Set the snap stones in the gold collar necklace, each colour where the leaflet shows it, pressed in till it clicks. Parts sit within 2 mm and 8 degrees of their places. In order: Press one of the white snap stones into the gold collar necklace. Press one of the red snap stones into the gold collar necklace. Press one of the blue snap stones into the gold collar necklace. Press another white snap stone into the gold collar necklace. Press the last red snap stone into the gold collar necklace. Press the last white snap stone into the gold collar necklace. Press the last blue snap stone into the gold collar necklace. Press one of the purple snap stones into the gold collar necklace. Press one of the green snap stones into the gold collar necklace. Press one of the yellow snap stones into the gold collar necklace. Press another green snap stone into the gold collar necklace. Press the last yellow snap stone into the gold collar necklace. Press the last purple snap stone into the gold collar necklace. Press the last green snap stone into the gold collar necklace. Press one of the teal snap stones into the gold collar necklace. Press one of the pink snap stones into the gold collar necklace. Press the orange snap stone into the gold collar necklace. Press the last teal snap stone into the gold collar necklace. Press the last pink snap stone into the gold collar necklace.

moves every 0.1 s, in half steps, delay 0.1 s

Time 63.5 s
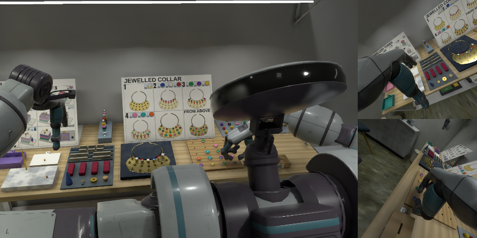C528 R562693521493600499401493485009t524537633i526579635m509555592e683649468 L405636476500600500518500402119t521514652i530370654m506370654e380615344

R501526496t500505500i500495500
R501524496t500505500
R500510500i501495500
R500502500500502500500t500502500i501495500
R500500500t500502500i501495500
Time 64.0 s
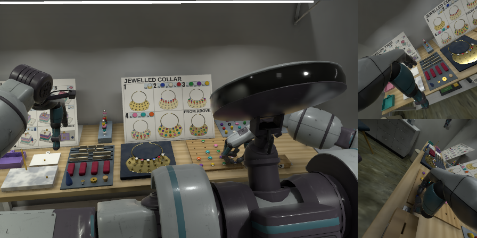C528 R562697521493600499401493485001t524543633i527573635m509555592e684651467 L405636476500600500518500402119t521514652i530370654m506370654e380615344

Rt500503500i500495500
Rt500499500i500499500
Rt500501499i500498499m500500499
Rt501503498i501497497m500499496
hold
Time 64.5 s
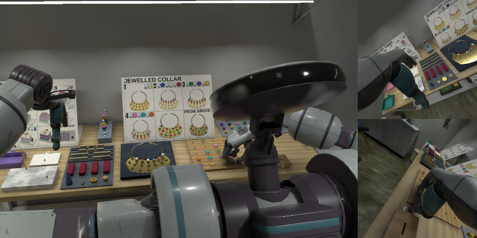C528 R562697521494600499401493486000t524543633i527569636m509555592e684651467 L405636476500600500518500402119t521514652i530370654m506370654e380615344

Rt501505498i501496498m500500496
Rm500500496
Rt500503499i500498500m500500496
R500498500m500500496
R500486500m500501498
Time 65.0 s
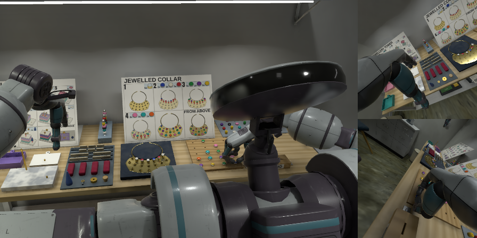C528 R562697521494600499401493486000t524543633i527570635m509554586e684651467 L405636476500600500518500402119t521514652i530370654m506370654e380615344

R496472501m500501500
R477460500
R452456502e468486533
R421464502e445494550
R400478504e429502558
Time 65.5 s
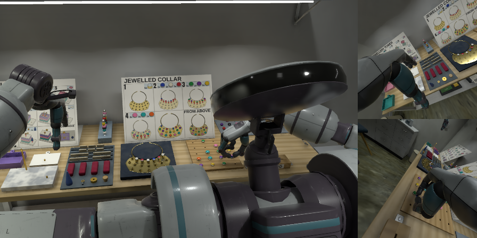C528 R555689521493600499401493486000t524543633i527570636m509555584e681649470 L406636476499600500518500402119t521514652i530370654m506370654e380615344

R389492504500498500500e418510559
R387496505e415506556
R387500503t500503499i501497498e414506551
R387500503i501496498m500500499e410504549
R387500503t500504499m500500498e408506544
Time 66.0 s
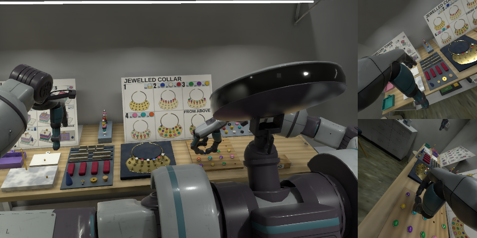C528 R527687522494600498401494485000t524543633i527570636m509555584e660650485 L405636476499600500518500402119t521514652i530370654m506370654e380615344

R387500505t500505498m500500497e407504539
R387500503m500500497e406502535
R389500504m500501497e402500532
R389500504e402500528
R387502505e399498523
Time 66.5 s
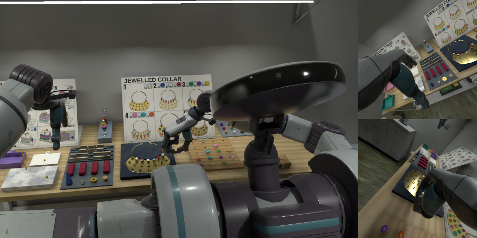C528 R498687523494600498401494485000t524543634i528570636m509556580e634650495 L405636476499600500518500402119t521514652i530370654m506370654e380615344

R387502505e398496518
R389500504e397494514
R394502503e402496509
R400502504e405492506
R416506504
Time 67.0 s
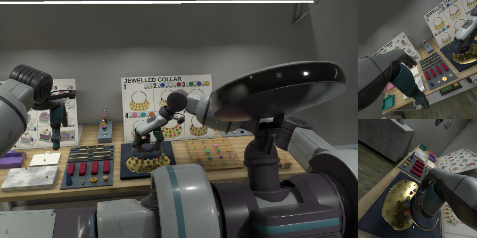C528 R469687523494600498401494485000t524543634i528570636m509556580e607649500 L405636476499600500518500402119t521514652i530370654m506370654e380615344

R433508503
R456512503
R475514502
R489514503
R496512501
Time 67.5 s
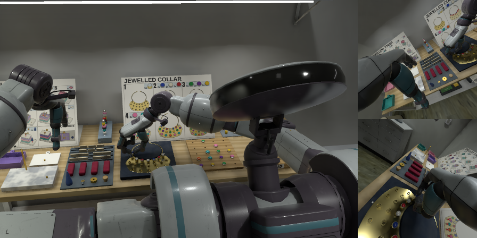C528 R456689524494600498401494485000t524543634i528570636m509556580e592649500 L405636476499600500518500402119t521514652i530370654m506370654e380615344

R500506500
hold
hold
hold
R500504500
R500508500
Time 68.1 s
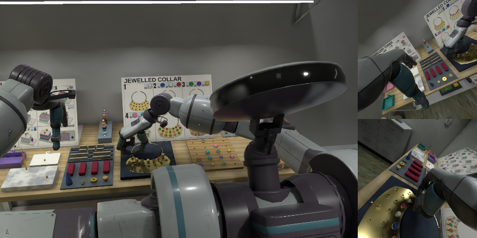C528 R456691524493600499401493485000t524543634i528570636m509556580e592650499 L405636476500600500518500402119t521514652i530370654m506370654e380615344

R502510501
R502510501
R500512500
R500512500
R500512500
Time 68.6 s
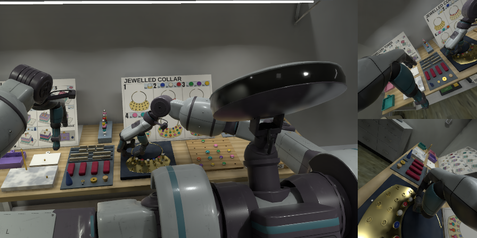C528 R456693524493600499401493485000t524543634i528570636m509556580e592651499 L405636476500600500518500402119t521514652i530370654m506370654e380615344

R500512500
R500514500
hold
R500500500
hold
hold
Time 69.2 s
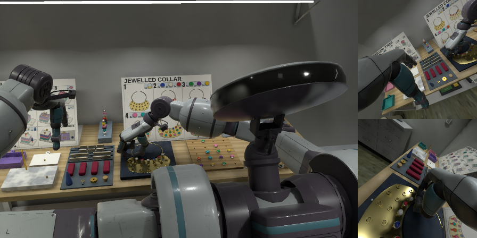C528 R456694524493600499401493485000t523544633i528570636m509556580e592652499 L405636476499600500518500402119t521514652i530370654m506370654e380615344

Rt502504498m500500499
hold
hold
R500500500t501502499i500497499
R500496500t500501500i500499500m500500501
R500484500t500499500i500501500
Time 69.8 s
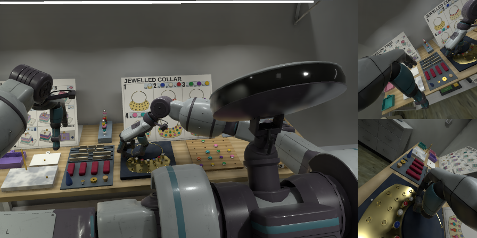C528 R456694524493600499401493485000t523544633i527570636m509556579e592652499 L405636476500600500518500402119t521514652i530370654m506370654e380615344

R504472499502502501500
R519466497502514501500t500498500i500503500m500500501
R539468494500528500500t500495500i499507500m500499506
R552478493500536500500t501492500i499509500m500498509
R554488492499536502500m500498509e574486503
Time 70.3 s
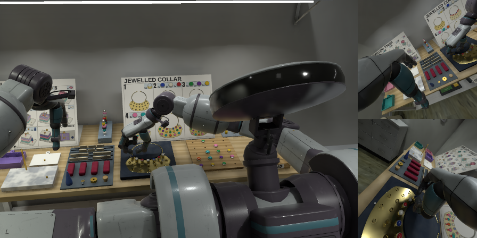C528 R459688524493600500400493495002t523541633i527573636m509556581e598649500 L405636476500600500518500402119t521514652i530370654m506370654e380615344

R554496492499536502500t500497500m499500507e570488500
R553496494500538500500
R553500494500538500500m500501503
R554500492500538500500
R554500492500538500500m500500501
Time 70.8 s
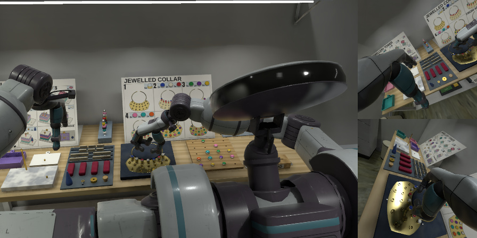C528 R473686522493600503404492528011t524536633i526580636m508555592e615647500 L405636476500600500518500402119t521514652i530370654m506370654e380615344

R554500492500538500500t501500500
R553502494498538499500e539498494
R553502494499538498500
R553500494501536498500
R552500491501536498500
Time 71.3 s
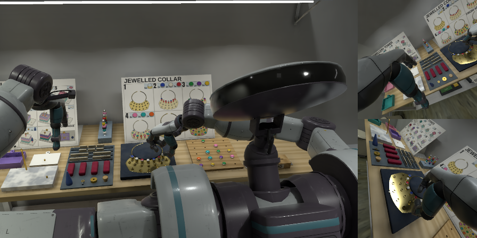C528 R488686520494600504420492559011t524536633i526580636m508555593e627648498 L405636476500600500518500402119t521514652i530370654m506370654e380615344

R552500491501538498500
R554500492501538498500
R554502492501538498500
R552502491501538498500e516500496
R554502492499538498500e513496497
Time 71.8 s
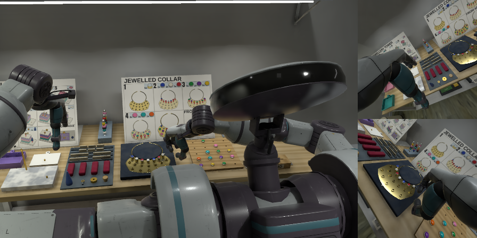C528 R502686518495600507444492583011t524536633i526580636m508555593e635650495 L405636476500600500518500402119t521514652i530370654m506370654e380615344

R553500494499538498500
R552502493499538498500
R552504491501538496500
R554506492501538496500
R554508492499536498500e507504496
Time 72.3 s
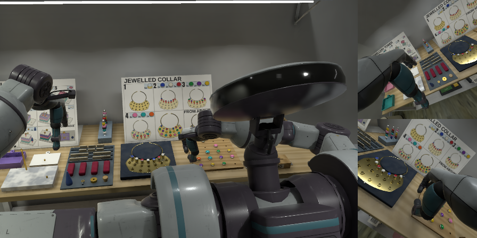C528 R516686516497600508476492597011t524536633i526580636m508555593e639652494 L405636476500600500518500402119t521514652i530370654m506370654e380615344

R552514493499536498500e505506495
R547520494499534498500
R533526494499524496500
R517526498499512496500
R504520499
